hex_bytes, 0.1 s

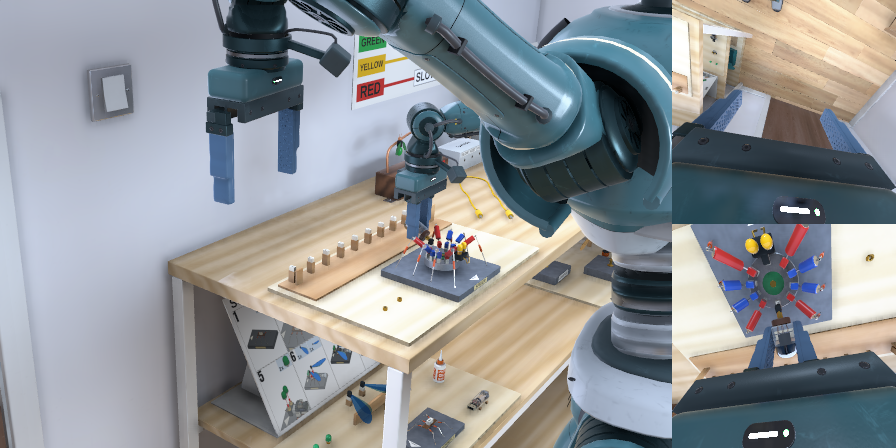R 173 562 1385, 1 100 -1, -60 0 -80, 26. L -75 275 819, 0 100 0, -48 0 -88, 110. Base. Camera 647, 1 37 93, 100 -3 0

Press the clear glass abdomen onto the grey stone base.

7FC80981C800800800FFC800800800800800800000800800800
